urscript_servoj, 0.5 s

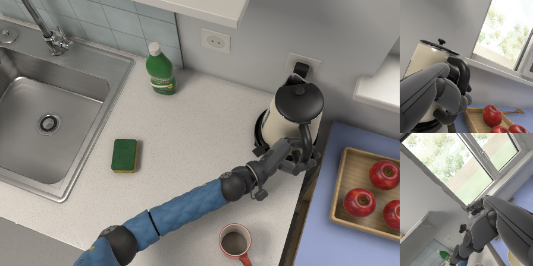R joints 71 40 -34 123 -105 54 -77, 438 -38 549, -11 98 -16, 99 10 -1, 96, tips 17 -13 122, 29 106 124, 6 107 125, -18 107 121. L joints 27 29 -12 67 -8 -5 98, 697 406 134, 81 -45 -37, -57 -73 -37, 2, tips 16 -39 120, 25 -59 122, 6 -56 121, -14 -60 121. Torso joints 491. Camera 348 194 1114, 12 38 -92, 91 -41 -5
servoj([1.2398, 0.6928, -0.5992, 2.1428, -1.8376, 0.9504, -1.3458]) # right
rq_move(0) # right
set_thumb([0.017, -0.013, 0.122]) # right
set_index([0.029, 0.106, 0.124]) # right
set_middle([0.006, 0.107, 0.125]) # right
set_ring([-0.018, 0.107, 0.121]) # right
servoj([0.4674, 0.5104, -0.2053, 1.1757, -0.1469, -0.0856, 1.7162]) # left
rq_move(249) # left
set_thumb([0.016, -0.039, 0.120]) # left
set_index([0.025, -0.059, 0.122]) # left
set_middle([0.006, -0.056, 0.121]) # left
set_ring([-0.014, -0.060, 0.121]) # left
set_torso([0.491])

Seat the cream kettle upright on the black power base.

servoj([0.4509, 0.4998, -0.1908, 1.1985, -0.1522, -0.1067, 1.7121]) # left
rq_move(179) # left
set_thumb([0.017, -0.025, 0.124]) # left
set_index([0.026, -0.073, 0.125]) # left
set_middle([0.006, -0.069, 0.124]) # left
set_ring([-0.015, -0.072, 0.120]) # left
